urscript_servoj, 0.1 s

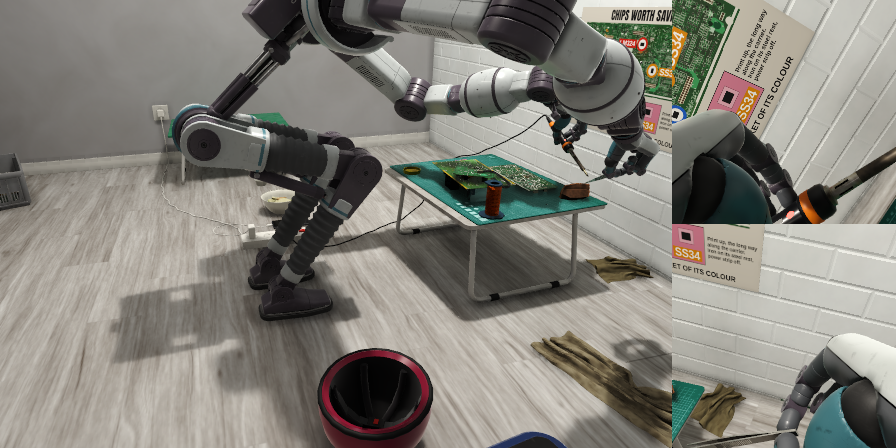R joints 124 82 -104 105 67 -22 50, 768 -452 434, 8 37 -93, 99 -12 3, 0, tips 26 48 133, 29 65 135, 9 56 79. L joints 95 4 -61 86 -8 -93 36, 900 -102 443, 22 45 -86, -97 20 -14, 17, tips 22 -38 154, 32 -76 153, 5 -76 152. Torso joints 58. Base. Camera -276 -1387 843, 28 88 -39, 95 -31 -2
servoj([2.1676, 1.4286, -1.8094, 1.8394, 1.1681, -0.3823, 0.8805]) # right
rq_move(255) # right
set_thumb([0.026, 0.048, 0.133]) # right
set_index([0.029, 0.065, 0.135]) # right
set_middle([0.009, 0.056, 0.079]) # right
servoj([1.6525, 0.0751, -1.0692, 1.4959, -0.1388, -1.6166, 0.6218]) # left
rq_move(218) # left
set_thumb([0.022, -0.038, 0.154]) # left
set_index([0.032, -0.076, 0.153]) # left
set_middle([0.005, -0.076, 0.152]) # left
set_torso([0.058])
set_base([0.000, 0.000, 0.0000])

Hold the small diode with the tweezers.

rq_move(254) # right
set_thumb([0.027, 0.055, 0.130]) # right
set_index([0.029, 0.058, 0.131]) # right
rq_move(251) # left
set_thumb([0.023, -0.056, 0.149]) # left
set_index([0.031, -0.068, 0.150]) # left
set_middle([0.006, -0.070, 0.149]) # left
set_base([0.000, 0.000, 0.0001])
